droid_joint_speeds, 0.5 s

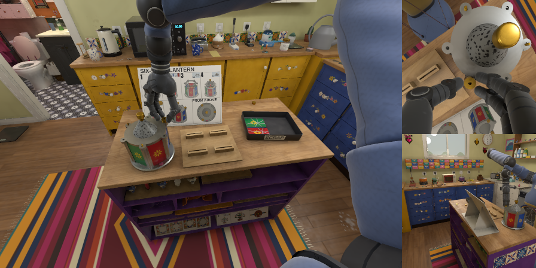R joints 121 21 -108 109 -69 29 130, 666 35 175, -6 10 -99, 64 77 4, 21, tips 0 -22 176, 15 21 178, -15 22 178. Torso joints 573. Camera 138 -18 554, 72 -13 -68, -18 -98 0

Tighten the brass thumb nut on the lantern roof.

[0.11, -0.04, -0.13, 0.00, 0.12, 0.05, -1.77, 0.82, 0.000, 0.000, 0.000, 0.000, 0.002, -0.001, 0.000, 0.000, 0.000, 0.001]
